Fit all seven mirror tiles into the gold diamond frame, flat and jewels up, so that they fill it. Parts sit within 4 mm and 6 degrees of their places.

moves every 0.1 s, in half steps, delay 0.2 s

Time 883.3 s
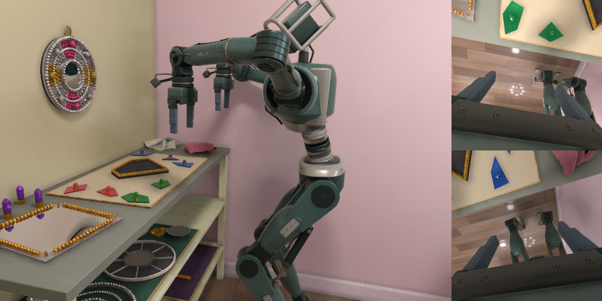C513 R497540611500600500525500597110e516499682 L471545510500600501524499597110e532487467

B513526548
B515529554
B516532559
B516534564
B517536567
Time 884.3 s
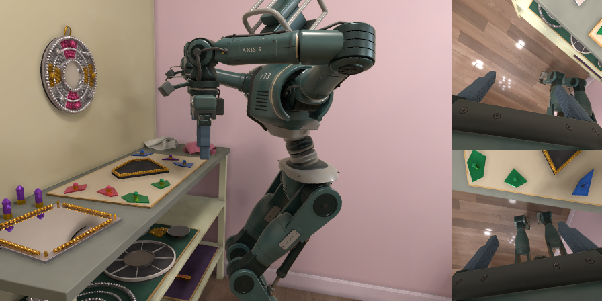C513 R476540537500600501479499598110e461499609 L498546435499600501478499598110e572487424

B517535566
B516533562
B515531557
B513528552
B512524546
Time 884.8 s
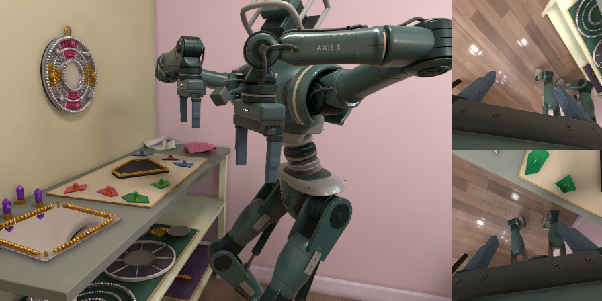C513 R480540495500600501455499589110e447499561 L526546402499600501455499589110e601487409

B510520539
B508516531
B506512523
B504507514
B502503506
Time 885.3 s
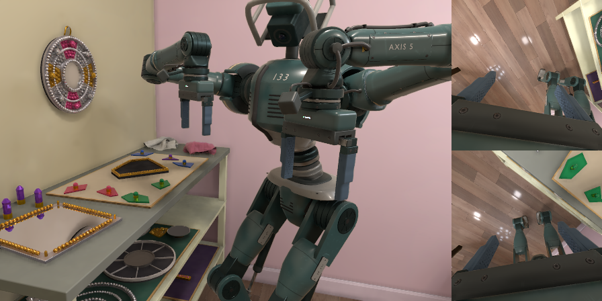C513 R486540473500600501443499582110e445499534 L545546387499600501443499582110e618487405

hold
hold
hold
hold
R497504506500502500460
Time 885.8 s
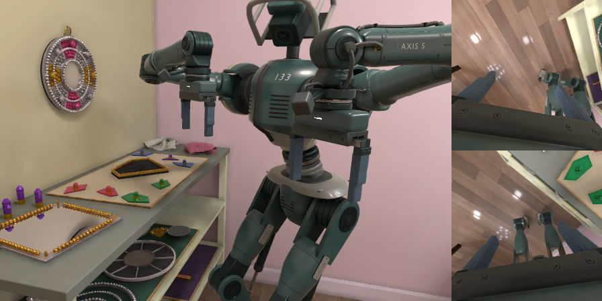C513 R487540471500600501442499582110e445499532 L546546386499600501442499582110e619487404

R492510515500506500460
R480524535500514500460
R470536554500522500460
R464544565500528500460
R461548573500530500460
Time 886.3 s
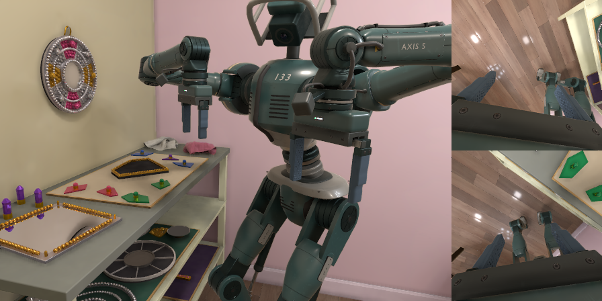C513 R483545478500600501451499587078e441503540 L546546386499600501442499582110e619487404

R458550575500530500500
R458550575502532500500
R460550575502532500500
R460550575500530500500
R458550575500530500500e515522601
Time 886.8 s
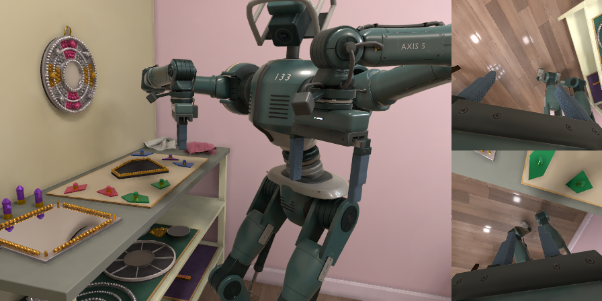C513 R471558499500600501479499598038e438511565 L546546386499600501442499582110e619487404

R458550577502530500500e523514599
R460550577502530500500
R460548575500532500500
R458548575500532500500
R458550575500530500500
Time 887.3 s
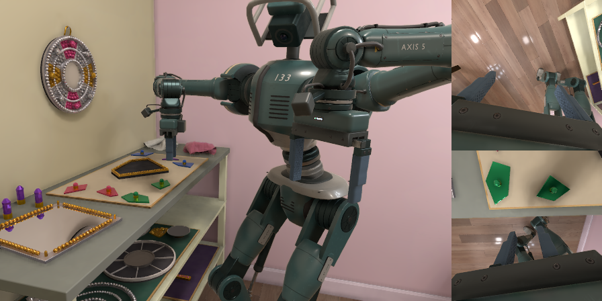C513 R460572519501600501508499600038e445517593 L546546386499600501442499582110e619487404

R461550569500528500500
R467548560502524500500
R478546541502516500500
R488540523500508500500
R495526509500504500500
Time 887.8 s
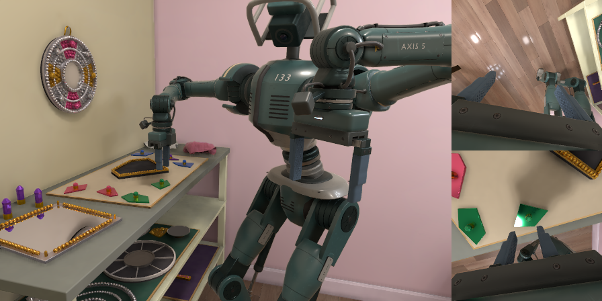C513 R451586536501600501532499595038e456519610 L546545386499600501442499582110e619487404

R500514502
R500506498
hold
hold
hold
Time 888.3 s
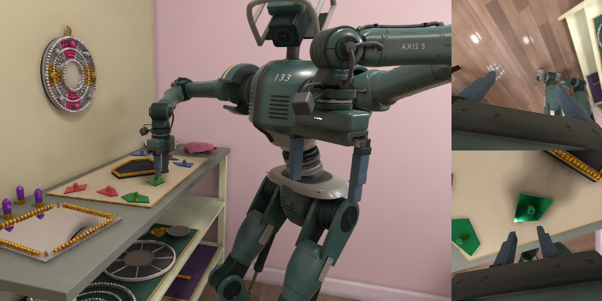C513 R450590537502600501533499594038e456520610 L546546386499600501442499582110e619487404

R497498504
R491500509
R478500523
R470500536
R465500541
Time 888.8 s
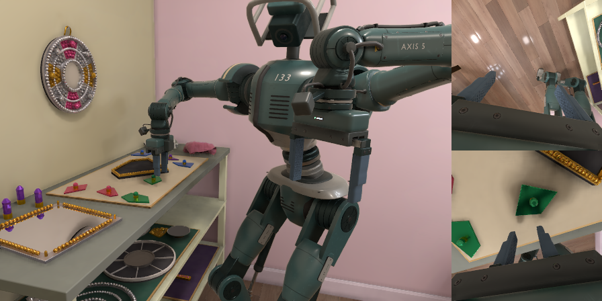C513 R448590539502600501533499594038e458519612 L546546386499600501442499582110e619487404

R466502537500500502500
R476508527
R488516514
R497526506
R500532502
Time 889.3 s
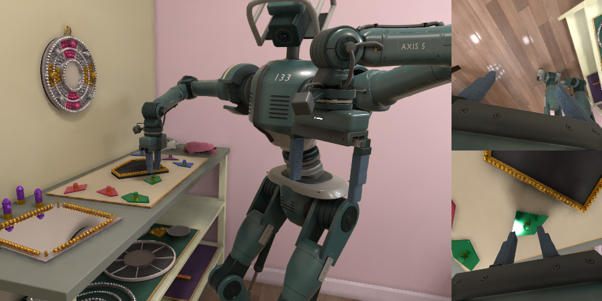C513 R440592548501600500533500594038e462518617 L546546386499600501442499582110e619487404

R498528500
R500520500500500500471
R500510500
R500504500
hold
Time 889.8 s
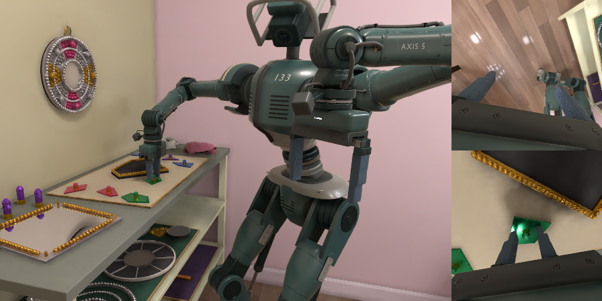C513 R440598548501600500533499594025e461519616 L546546386499600501442499582110e619487404

hold
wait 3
R500494500
R500484502
R496466512500498500500
R490452527500494500500
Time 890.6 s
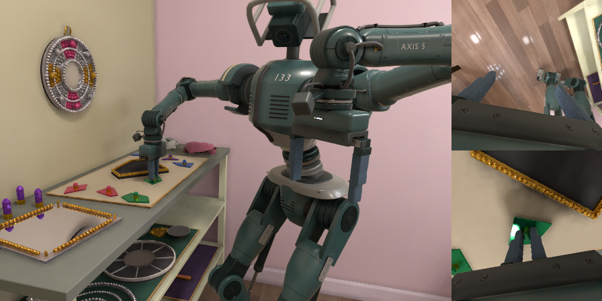C513 R440597548501600500533499594014e462519616 L546546386499600501442499582110e619487404

R480450552500492500500
R472458575500490500500
R469476586500486500500
R468492588500486500500
R468504588500486500500
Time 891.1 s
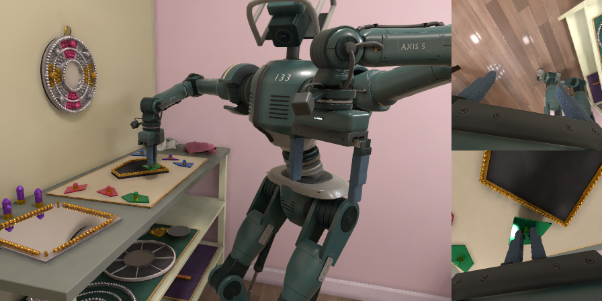C513 R435586561501600500526500596014e473514625 L546546386499600501442499582110e619487404

R466512588500486500500e533496519
R469518586500486500500e526502514
R470520580502488500500
R477520559502490500500
R486518536
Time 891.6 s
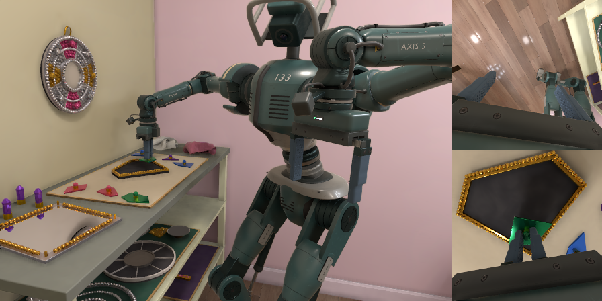C513 R425588585501600499513501599014e482512630 L546545386499600500442499582110e619487404

R495512517500498500500
R499506506
R500502500
hold
hold
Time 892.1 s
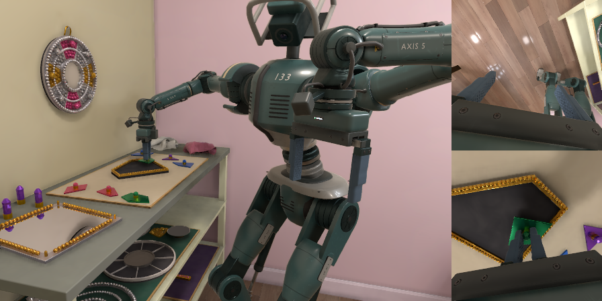C513 R423592592501600500510500600014e482512630 L546546386499600501442499582110e619487404

R500506498
R498512498
R498514500502500500500
R500512500
R502510500
R502508502
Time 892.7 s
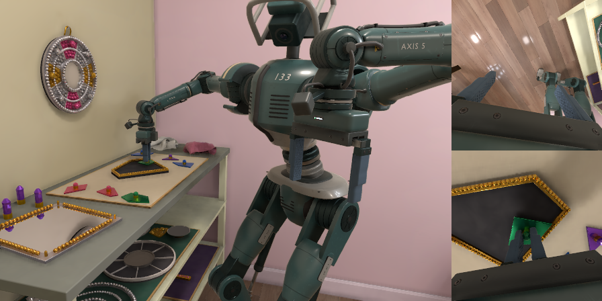C513 R422594592501600500510499600014e481512630 L546546386499600501442499582110e619487404

hold
R500504500
hold
hold
R500500500500500500511
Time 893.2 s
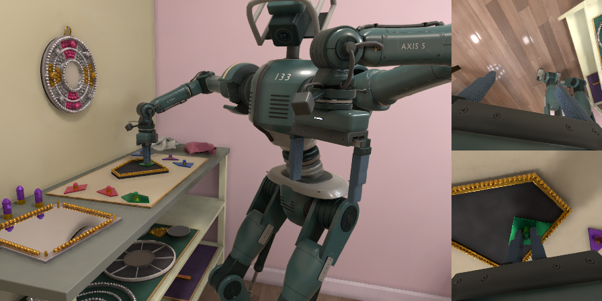C513 R423596592501600500510500600014e481512629 L546546386499600501442499582110e619487404

hold
R500498500
R502492500
R508472503
R517456507500500500513
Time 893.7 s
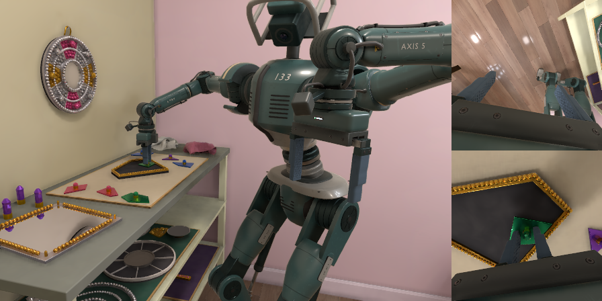C513 R423595592501600500510500600025e481512630 L546546386499600501442499582110e619487404

R541454512
R564466518e569490525
R579482524e583488525
R587498527e586484519
R589508528e587480513
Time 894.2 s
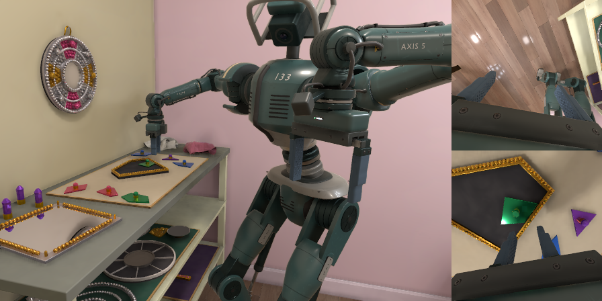C513 R436585596501600500510500600038e496509635 L546546386499600501442499582110e619487404

R587514525e582480506
R578518522e571482501
R562518518e557484499
R539512512e533494497
R517506507e512498498
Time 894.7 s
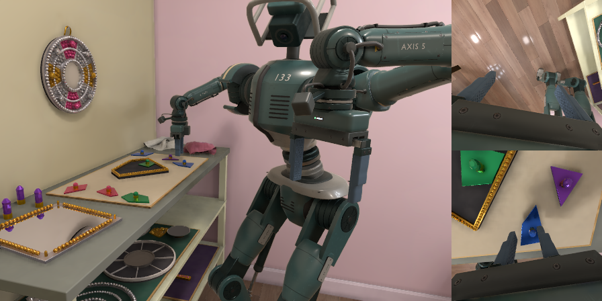C513 R458589603501600500510500600038e517504637 L546546386499600501442499582110e619487404

hold
hold
hold
R500508500
R500518500
R500528500
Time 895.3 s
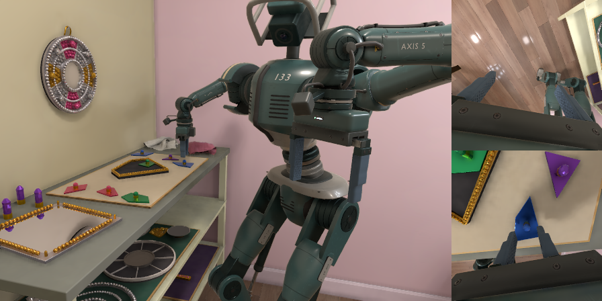C513 R460590603501600500510500600038e519504637 L546546386499600501442499582110e619487404

R498532500498500500500
R498528500
R500520500500500500471
R500510500
R500504500
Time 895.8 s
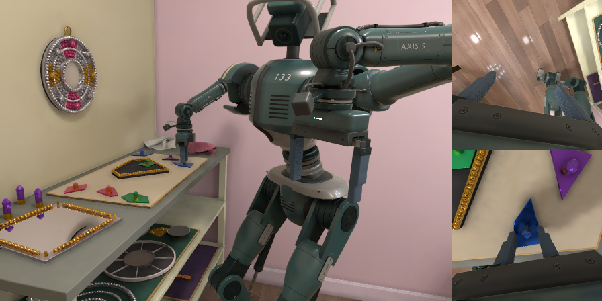C513 R460597603501600499510501600038e515505637 L546546386499600501442499582110e619487404

hold
hold
hold
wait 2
R500494500500500500490
R500484500
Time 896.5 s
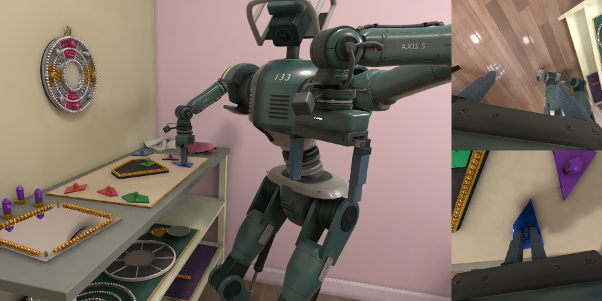C513 R460598603501600499510500600014e515505637 L546546386499600501442499582110e619487404

R493466493500506500500e510500500
R484450483500516500500e506504501
R470448471500530500500e486510502
R458458459500542500500
R451478452500548500500
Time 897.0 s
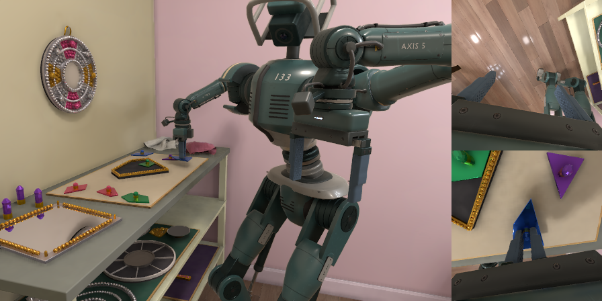C513 R456588600501600500522500597013e515505637 L546545386499600500442499582110e619487404

R447494451500550500500
R447504451500552500500
R447510451500552500500
R449518452500550502500
R454522457500546502500
